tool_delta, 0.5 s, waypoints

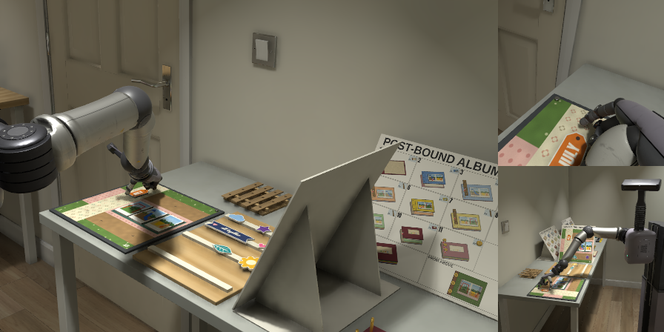R -279 683 1622, -42 82 39, 69 0 73, 45, tips 12 -1 104, 13 79 105, 5 36 62, -8 33 55. Base. Camera 1509, 1 35 94, 100 -3 0

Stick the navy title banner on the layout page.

R442500413501496499487t500510500i500490500m500500499r500501501 B500500500
